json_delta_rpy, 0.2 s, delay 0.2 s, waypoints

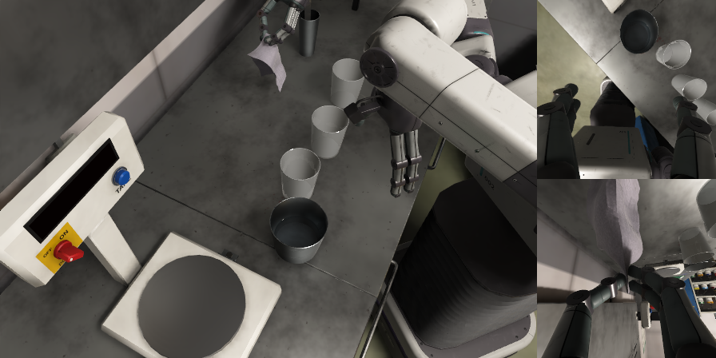R 511 -545 221, 63 35 -70, -48 88 0, 1, tips 0 -9 144, 12 9 145, -12 9 145. L 484 -78 321, 0 0 -100, 0 -100 0, 126, tips 0 75 145, 12 -74 147, -12 -74 147. Camera 798 260 854, -19 -54 -82, -94 34 0

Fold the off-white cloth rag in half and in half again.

{"right": {"position": {"x": 55.0, "y": 78.4, "z": -5.7}, "rotation": {"roll": 0.4, "pitch": -1.8, "yaw": -12.4}, "grip": 0.00, "thumb": {"thumb_x": 0.0, "thumb_y": 6.0, "thumb_z": -2.0}, "index": {"index_x": 0.0, "index_y": -2.6, "index_z": -1.3}, "middle": {"middle_x": 0.0, "middle_y": -3.5, "middle_z": -1.2}}, "left": {"position": {"x": 0.1, "y": -0.2, "z": -0.1}, "rotation": {"roll": -0.1, "pitch": -0.1, "yaw": 0.0}}}
